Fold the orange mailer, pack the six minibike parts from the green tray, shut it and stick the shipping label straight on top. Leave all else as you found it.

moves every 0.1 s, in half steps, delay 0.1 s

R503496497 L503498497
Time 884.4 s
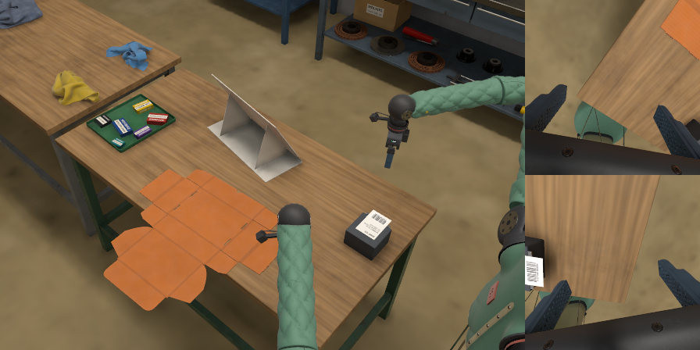C545 R616814592500600500531500595110e742756610 L520808467500600500531500595110e529771342

R503494497 L503494497
R503488497e489502506 L501488499e498496509
R503480497e489492506 L501480499e498486509
R503470497e489482509 L503472497e498476509
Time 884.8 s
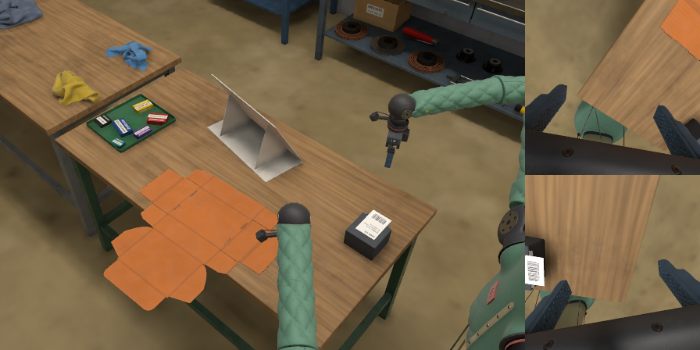C545 R616813592500600500531500595110e742755610 L520807467500600500531500595110e529771342

R504462498e489476509 L501464496e496470507
R504454498e488468508 L500456497e498462509
R503448497e488466508 L501448499e498460509
R501442499e488466508 L503442497e498456511
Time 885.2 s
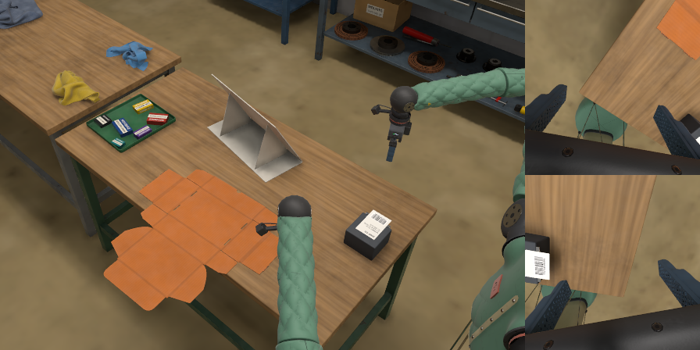C545 R616805592500600500531500595110e742748610 L520799467500600500531500595110e529763342

R501442499e488464508 L503442497e498456509
R503450497e488466508 L501448499e498458509
R503454497e488468508 L500454497e498460509
R503456497e488468508 L500456497e498462509
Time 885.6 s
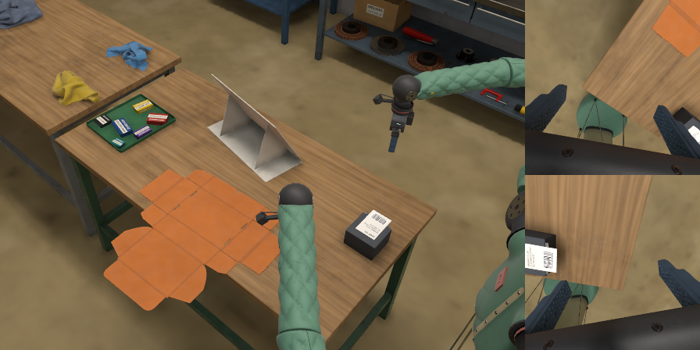C545 R616794592500600500531500595110e742738610 L521788467500600500531500595110e529753342

R503454497e488468508 L503456497e498464509
R503456497e488468508 L503456497e496464510
R503454497e488466508 L503454497e498460509
R503454497e488468508 L500456497e498460509
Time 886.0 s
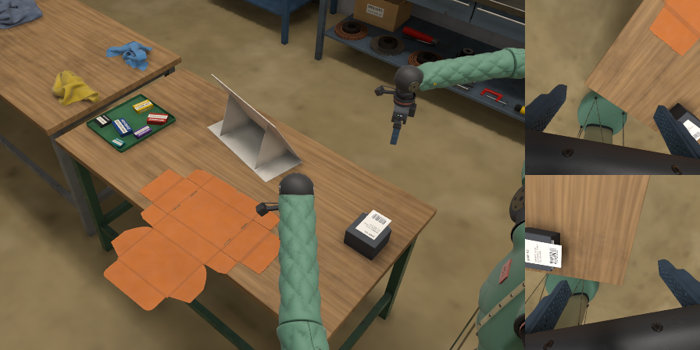C545 R616786592500600500531500595110e742729610 L521780467500600500531500595110e529744342

R504456498e488472508 L500458497e496464510
R504454498e488470508 L503456497e496464510
R503450497e488466508 L503450497e496460510
R503454497e488466508 L503452497e498460509
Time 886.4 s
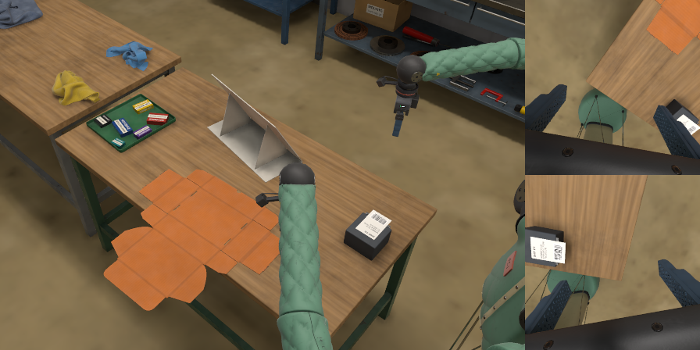C545 R616776592500600500531500595110e742720610 L521770467500600500531500595110e529735342

R503458497e488470508 L501458496e496464510
R503456497e486472509 L503458497e496464510
R503452497e486466509 L501452499e496460510
R503450497e488464508 L501450499e496458510
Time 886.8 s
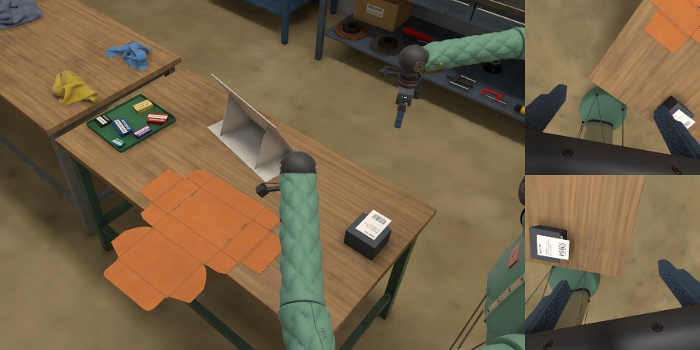C545 R616767592500600500531500595110e742711610 L521761467500600500531500595110e529726342

R503450497e488466508 L501452496e496458510
R503456497e488470508 L501456496e498462509
R503458497e488472508 L503458497e496466510
R503460497e488474508 L503460497e496466510
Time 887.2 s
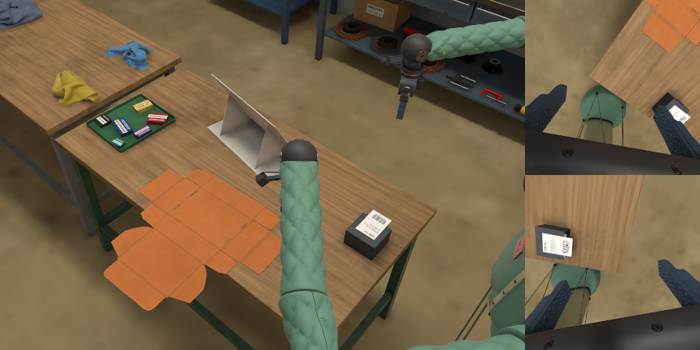C545 R616758592500600500531500595110e742702610 L520752467500600500531500595110e529717342

R503458497e488474508 L503460497e496468510
R504462498e486476509 L500462497e496470510
R504456498e486472509 L500458497e496466510
R504458496e486470509 L503460497e496464510
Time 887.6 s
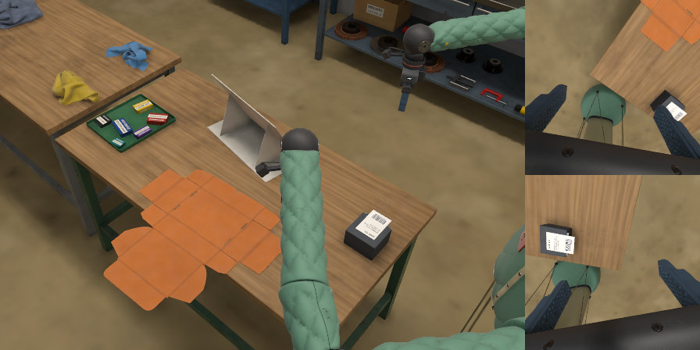C545 R616750592500600500531500595110e742694610 L520744467500600500531500595110e529709342

R504460496e486468509 L503462497e496462510
R504472496e486476509 L503472497e496472510
R503480497e486490509 L501478496e496482510
R503490497
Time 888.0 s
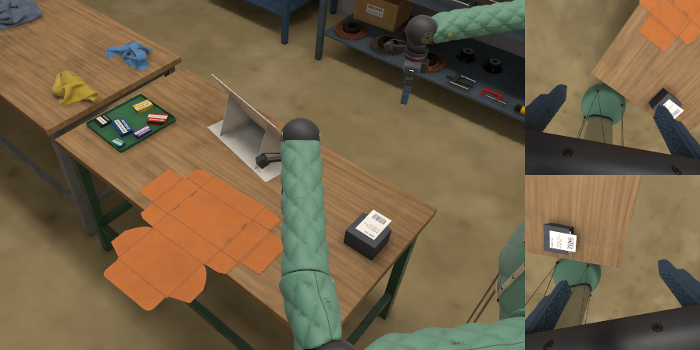C545 R616744592500600500531500595110e742685610 L521737467500600500531500595110e529701342

R501492499
hold
hold
hold
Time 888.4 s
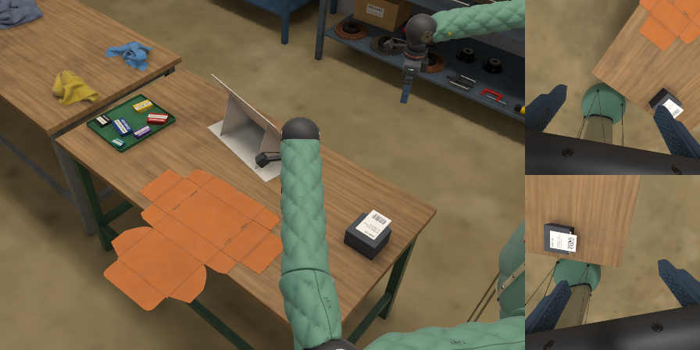C545 R616743592500600499531500595110e742684610 L520737467500600500531500595110e529700342

hold
B500502499
B501506496
B503512492
B505517489
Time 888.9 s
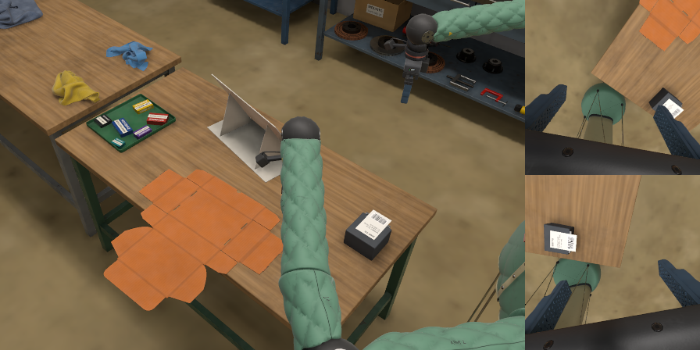C545 R617743592500600499532500595110e742684608 L520737467500600500531500595110e528700342

B506523485
L500498494 B507528482
B508533479
B510537476
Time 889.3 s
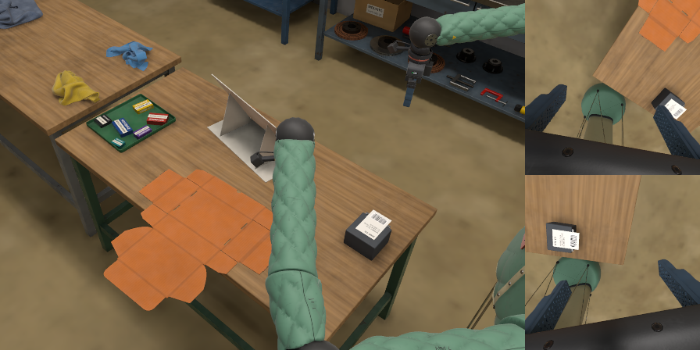C545 R618743587500600499536500593110e744685599 L517737466500600500535500594110e520700340

B511542472
B513547469
B514551467
B515555464
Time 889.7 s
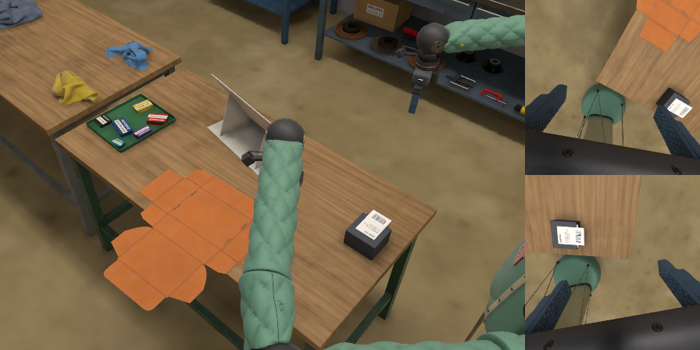C545 R621743579500600499542500591110e748685579 L512737466500600500542500591110e503700340

B516558461
B517562459
B518566457
B519567456
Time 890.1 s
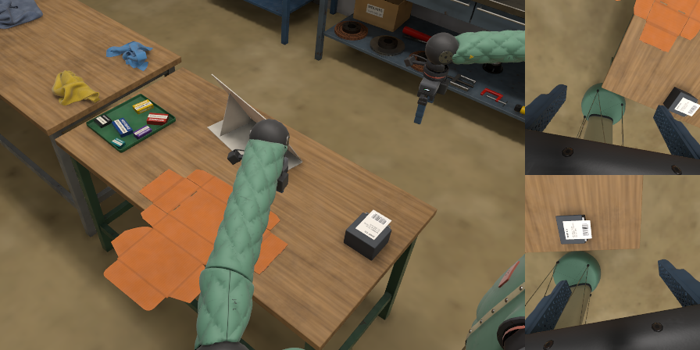C545 R625743564500600499553500585110e751685551 L502737465500600500553500585110e481700341

B519569455
B520571454
B521573451
B521573451
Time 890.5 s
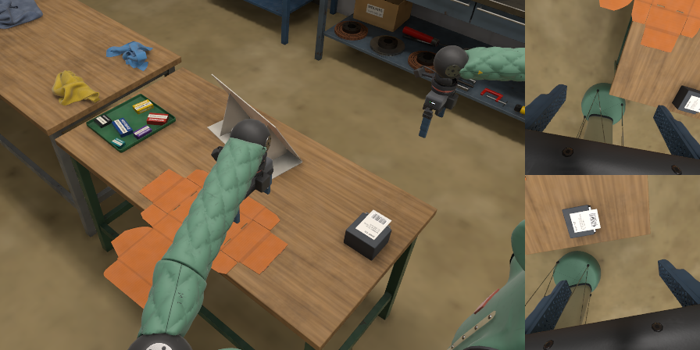C545 R626743547500600499563500577110e750685518 L492737465500600500563500577110e454700346

B521574452
B521573452
B521575450
B521574451
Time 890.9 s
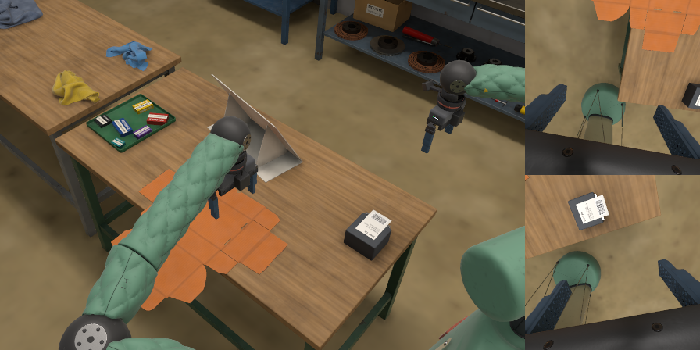C545 R626743530500600499574500567110e744685483 L481737468500600500574500568110e427700355

B521572452
B520571453
B519570455
B519568456
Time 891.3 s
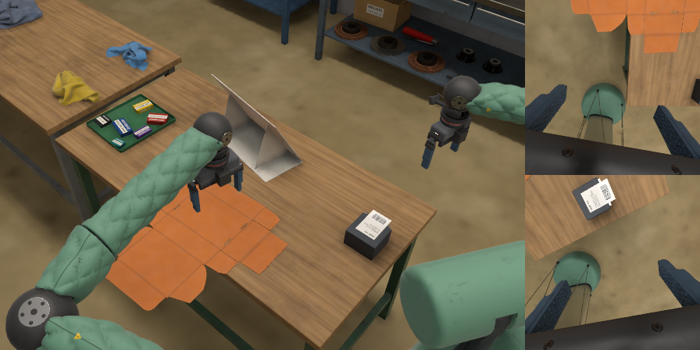C545 R624743514500600499582500558110e734685450 L472737471500600500582500558110e402700367

B518563458
B518562459
B516559462
B515555464
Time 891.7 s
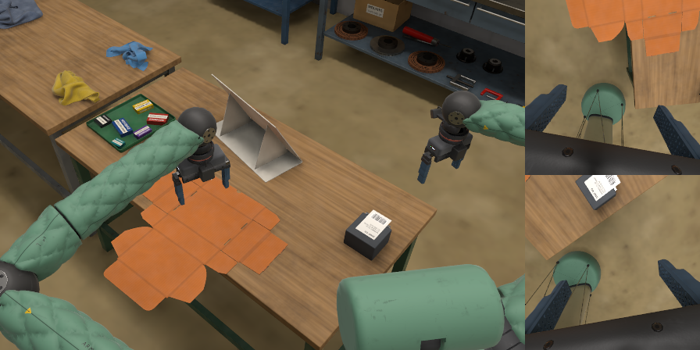C545 R618743497500600499589500546110e720684421 L462737476500600500589500546110e381700381

B514550466
B512545470
B511542472
B510536476
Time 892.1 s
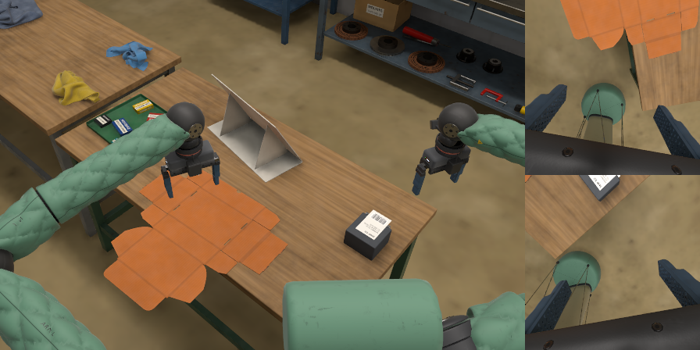C545 R613743486500600499593500537110e707684400 L456737480500600500593500537110e365700394

B508532479
B507527483
B506522486
B504516489
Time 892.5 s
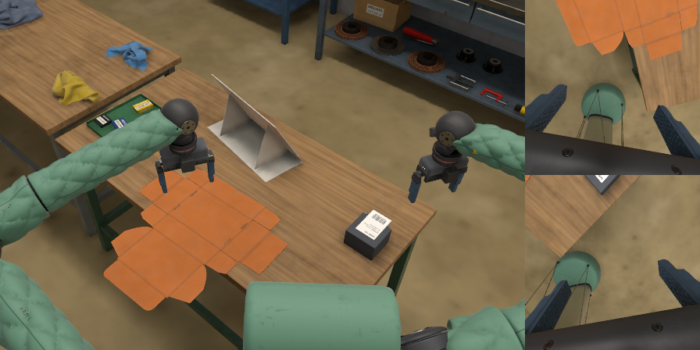C545 R610743479500600499595500531110e698684387 L452737483500600500595500531110e356700403

B502511492
B501506497
B501503498
B502505496
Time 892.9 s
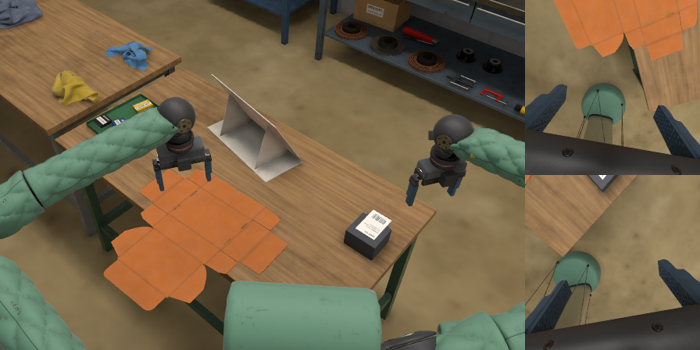C545 R608743477500600499596500528110e694684383 L451737484500600500596500529110e353700406

B503511493
B504516490
B505522486
B507527482
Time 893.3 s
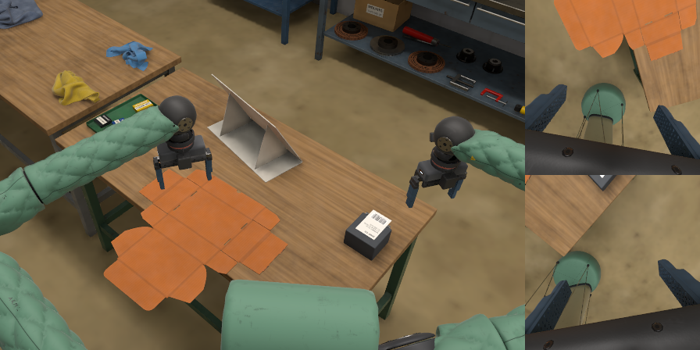C545 R608743475500600499596501526110e691685380 L451737486500600500596500527110e350700409

B509532479
B510537476
B511542472
B512546469
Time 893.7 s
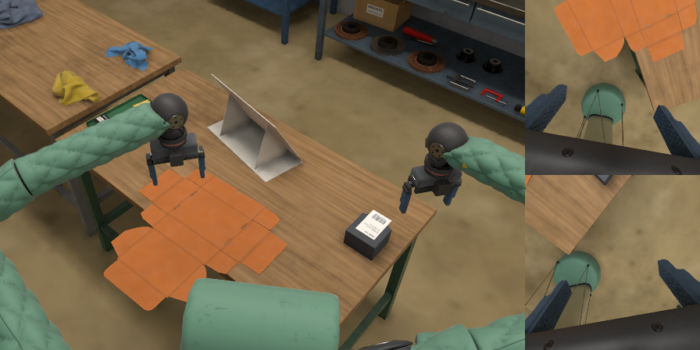C545 R602743469500600499598500521110e681684369 L446737489500600500598500521110e342700418

B513550467
B515555465
B517559462
B517561460
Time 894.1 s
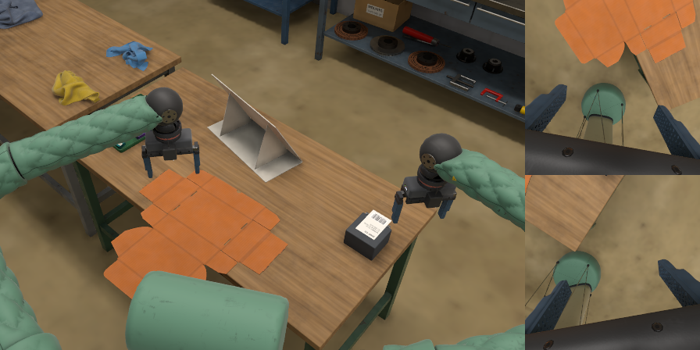C545 R597743460500600500599501513110e663685353 L443737493500600500599500513110e331700434

B518564458
B518566457
B520570454
B520570454
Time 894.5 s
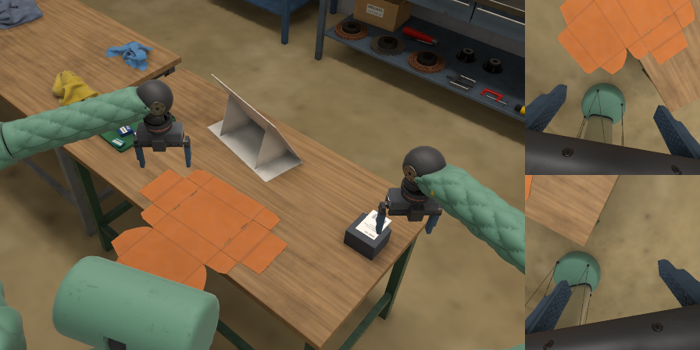C545 R584743449500600500600500499110e639685334 L436737502500600500600500499110e319700456

B521572453
B521573452
B522575450
B521574452
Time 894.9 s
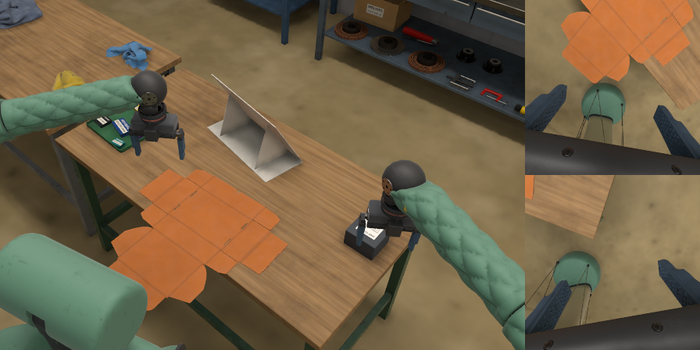C545 R570743438499600500599500485110e608685318 L431737512500600500599500485110e309700483

B521575451
B521573452
B521573452
B521571453
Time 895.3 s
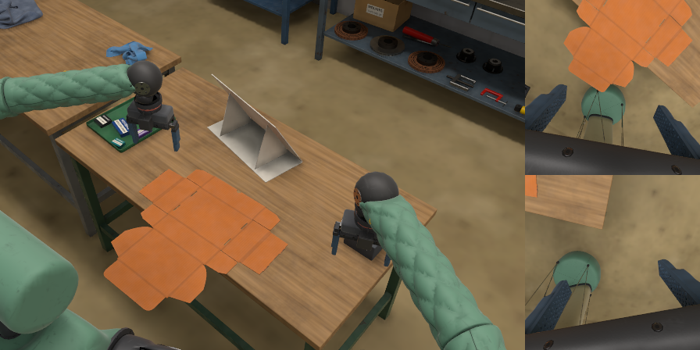C545 R554743430500600500596500471110e576685305 L427737522500600500596500472110e302700510

B520569454
B518566457
B518565458
B517562460
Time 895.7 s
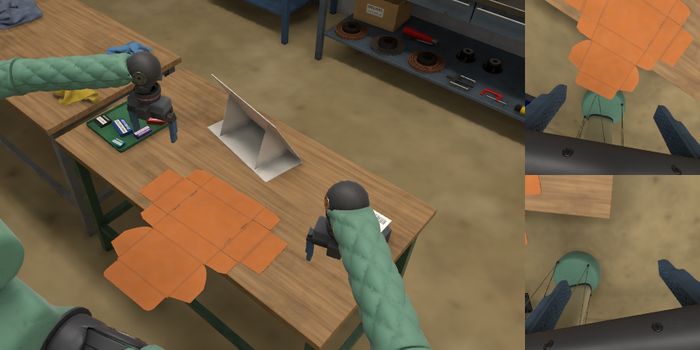C545 R539743424499600500591500459110e543685297 L425737533500600500591500459110e300700537

B516557462
B515554464
B514550468
B513547470
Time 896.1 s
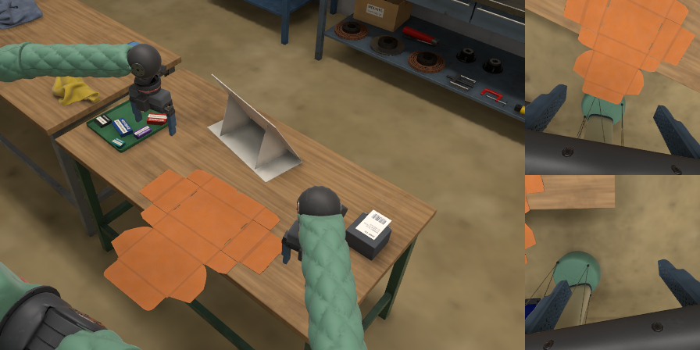C545 R527743421500600500587500450110e515684294 L424737540500600500587500450110e301700560

B511541473
B510537475
B509532479
B507527483
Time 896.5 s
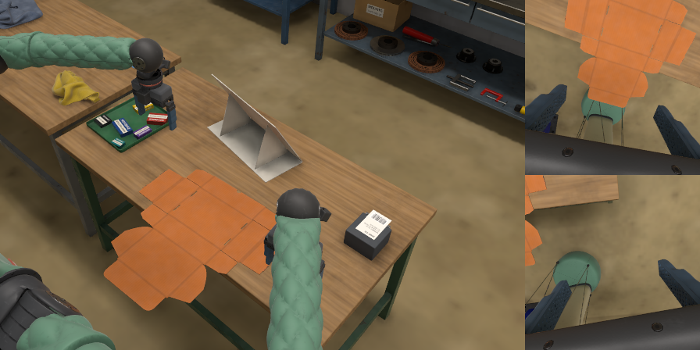C545 R515743419499600500581500442110e494684294 L424737548500600500582500442110e303700577

B505521486
B504516489
B503511493
hold
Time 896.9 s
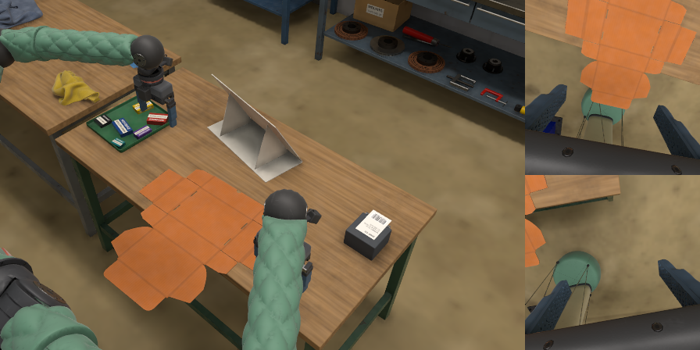C545 R510743419499600500579500439110e483684294 L425737551500600500579500439110e305700586

hold
hold
hold
hold
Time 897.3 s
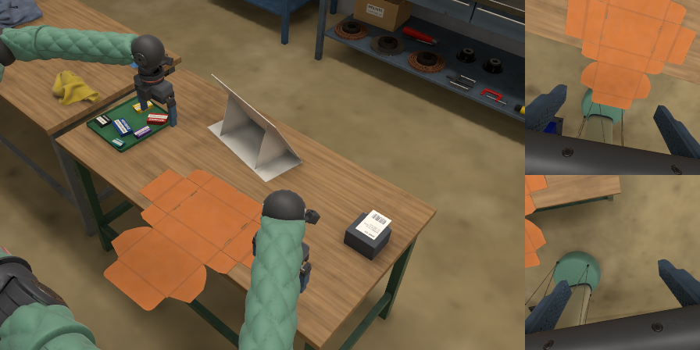C545 R509743419499600500578500438110e482684295 L425737551500600500579500438110e305700587

hold
R479522505500500500492 L489526515500500500495
R465552512500500500480 L484556526500500500489
R451574518 L479582538
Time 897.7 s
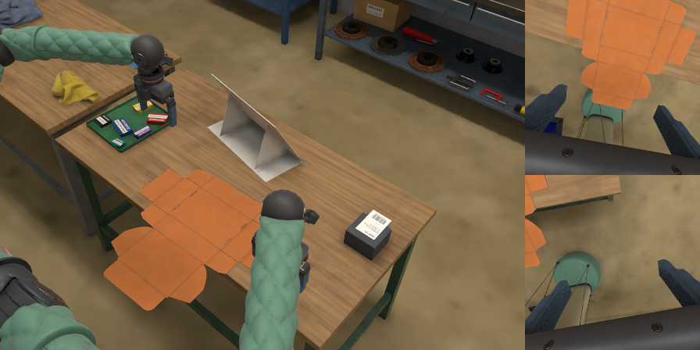C545 R509743419500600500578500438110e483685295 L425737552500600500579500438110e303701587

R447580519500500500487 L479588543500500500491e476548508
R444586520 L477594544e478550507
R443588518500500500488 L477594544501500499494e479550505
R443582518 L476588541e480546504
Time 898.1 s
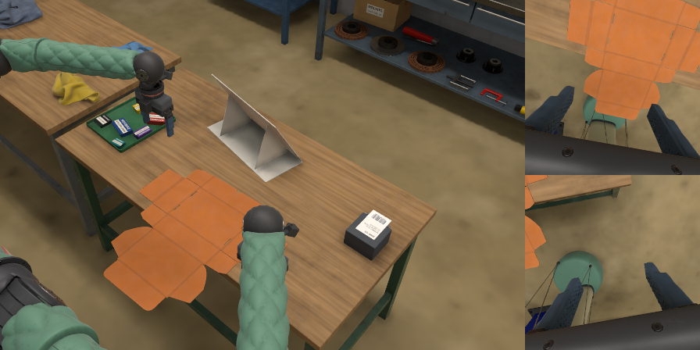C545 R498762424499600499578500438078e488693298 L421757561499600500579500438093e297711589

R447578517501500499488 L478584539500500500494
R452572514 L480578536
R458564513e522688523 L483570533
R459562512500500500489 L483566533501502499494
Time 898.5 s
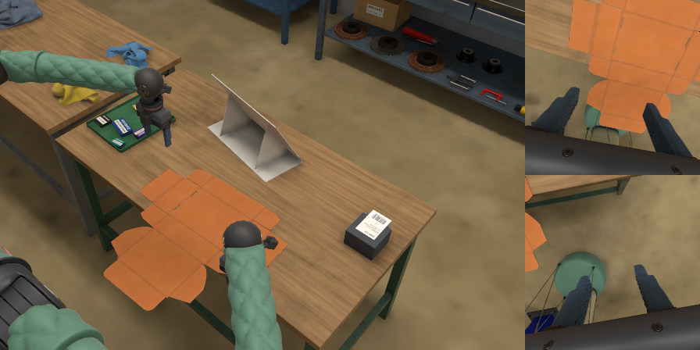C545 R488779428500600500578500438054e494713302 L417776570499600500579500438081e292720589

R454568515 L482574535
R446582518500500500488 L476588541501500499494e490540499
R443584521 L477592544
R444586522500500500488 L477592546499500499494
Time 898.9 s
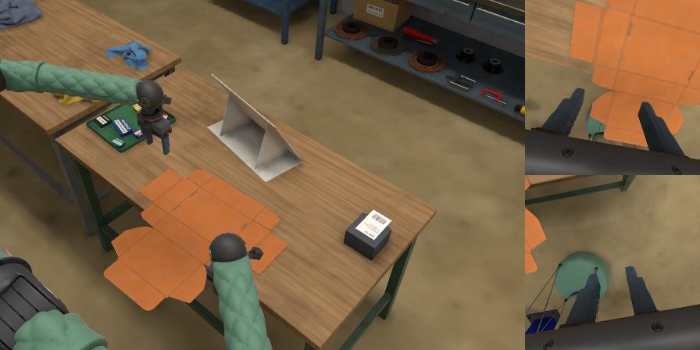C545 R478795432500600500578500438031e496744307 L413793577500600500578500438069e287727589

R444586522 L477592544
R443586521500500500490 L478592542500500500494e498542496
R444584520 L478592542e504538496
R444584520500500500492 L477594544501500499493e503544494
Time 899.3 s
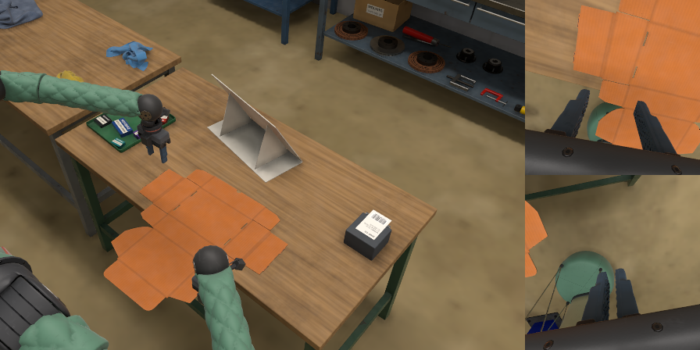C545 R467814437499600500578500438008e493767314 L409813587500600499578500438057e284736589

R451576518 L477596544e505546494
R461558516 L479590543501500499494
R476536508 L478592545
R489512503 L478592545500500500496
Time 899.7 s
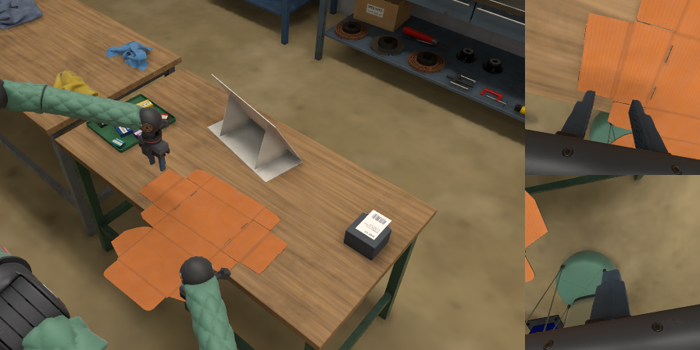C545 R457830441499600499578500438000e488783319 L405833596500600499578500438044e283744588

R497498500501500499500 L479584538e515538492
R499496499 L483566531
L488536519
L495512506
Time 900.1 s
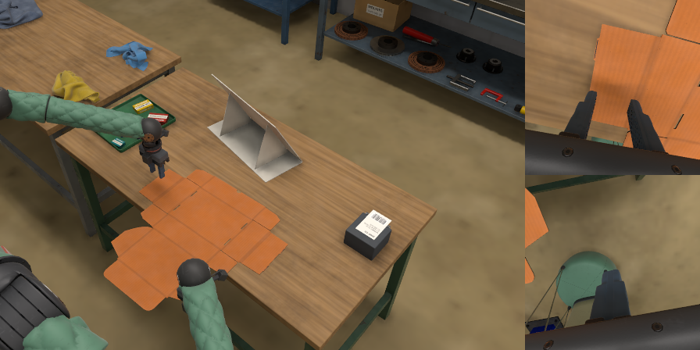C545 R456832441500600500578500438000e487785319 L401851605500600499578500438040e284752586

L497498500
hold
hold
hold
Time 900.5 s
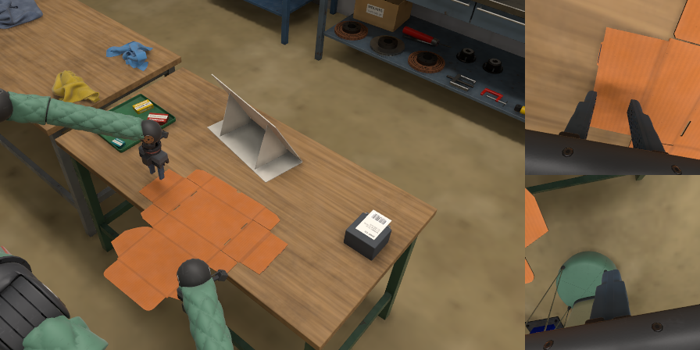C545 R456832441500600500578500438000e487784319 L401853606500600499578500438040e283753586

R497496500 L499496499
R496494499 L499494499
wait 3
R497498500
R494498503501500501500
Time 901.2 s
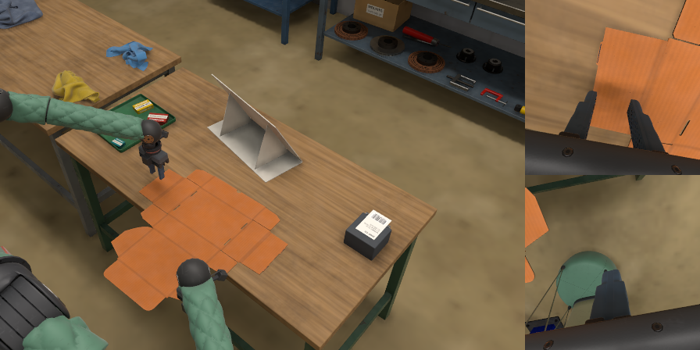C545 R456832441500600500578500438000e487784319 L401852606500600499578500438040e283752586

R489498506502502504500
R481500509505502507500
R470502516508504510500e498516514
R461504519508506512500e499516516
